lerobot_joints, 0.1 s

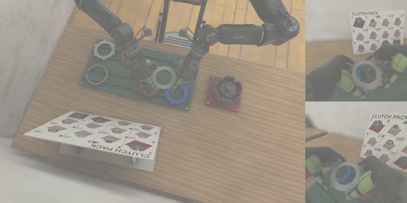R joints 93 40 -99 102 73 -35 72, 528 -15 97, -12 56 -82, 98 21 0, 66, tips 14 -9 124, 14 102 125, 6 44 66, -10 42 59, -21 41 54. L joints 74 43 -77 118 42 -65 103, 514 53 96, 13 -56 -82, -98 -21 -1, 67, tips 13 9 124, 13 -102 125, 6 -45 66, -10 -41 60, -22 -40 54. Torso joints 380. Base. Camera 873 87 881, -29 -11 -95, -25 97 -3
{"right_j1.pos": 92.8, "right_j2.pos": 39.6, "right_j3.pos": -99.2, "right_j4.pos": 102.2, "right_j5.pos": 73.0, "right_j6.pos": -34.7, "right_j7.pos": 72.2, "right_grip.pos": 69, "right_thumb_x.pos": 13.5, "right_thumb_y.pos": -8.9, "right_thumb_z.pos": 123.7, "right_index_x.pos": 13.7, "right_index_y.pos": 101.6, "right_index_z.pos": 124.7, "right_middle_x.pos": 6.0, "right_middle_y.pos": 43.6, "right_middle_z.pos": 66.1, "right_ring_x.pos": -10.3, "right_ring_y.pos": 41.8, "right_ring_z.pos": 58.7, "right_little_x.pos": -21.4, "right_little_y.pos": 40.9, "right_little_z.pos": 53.6, "left_j1.pos": 74.0, "left_j2.pos": 43.4, "left_j3.pos": -77.1, "left_j4.pos": 117.7, "left_j5.pos": 42.0, "left_j6.pos": -64.5, "left_j7.pos": 103.0, "left_grip.pos": 70, "left_thumb_x.pos": 12.9, "left_thumb_y.pos": 9.4, "left_thumb_z.pos": 123.7, "left_index_x.pos": 13.2, "left_index_y.pos": -101.7, "left_index_z.pos": 124.7, "left_middle_x.pos": 6.3, "left_middle_y.pos": -44.5, "left_middle_z.pos": 66.4, "left_ring_x.pos": -9.8, "left_ring_y.pos": -41.4, "left_ring_z.pos": 59.5, "left_little_x.pos": -21.6, "left_little_y.pos": -40.2, "left_little_z.pos": 54.0, "t1.pos": 379.6, "forward.pos": 0.0, "left.pos": 0.0, "turn_left.pos": 0.0}

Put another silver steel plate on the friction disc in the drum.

{"right_j1.pos": 92.0, "right_j2.pos": 32.5, "right_j3.pos": -98.1, "right_j4.pos": 102.7, "right_j5.pos": 62.0, "right_j6.pos": -38.5, "right_j7.pos": 87.1, "right_grip.pos": 54, "right_thumb_x.pos": 17.6, "right_thumb_y.pos": -0.9, "right_thumb_z.pos": 125.7, "right_index_x.pos": 15.2, "right_index_y.pos": 97.5, "right_index_z.pos": 126.2, "right_middle_x.pos": 6.0, "right_middle_y.pos": 43.6, "right_middle_z.pos": 66.0, "right_ring_x.pos": -10.5, "right_ring_y.pos": 42.1, "right_ring_z.pos": 58.4, "right_little_x.pos": -21.0, "right_little_y.pos": 40.0, "right_little_z.pos": 54.2, "left_j1.pos": 73.8, "left_j2.pos": 52.5, "left_j3.pos": -76.4, "left_j4.pos": 119.2, "left_j5.pos": 47.7, "left_j6.pos": -57.7, "left_j7.pos": 95.6, "left_grip.pos": 55, "left_thumb_x.pos": 17.0, "left_thumb_y.pos": 1.2, "left_thumb_z.pos": 126.0, "left_index_x.pos": 14.6, "left_index_y.pos": -97.2, "left_index_z.pos": 126.1, "left_middle_x.pos": 6.3, "left_middle_y.pos": -44.1, "left_middle_z.pos": 66.7, "left_ring_x.pos": -10.0, "left_ring_y.pos": -41.0, "left_ring_z.pos": 60.0, "left_little_x.pos": -21.2, "left_little_y.pos": -40.2, "left_little_z.pos": 54.0, "t1.pos": 379.0, "forward.pos": 0.0, "left.pos": 0.0, "turn_left.pos": 0.0}
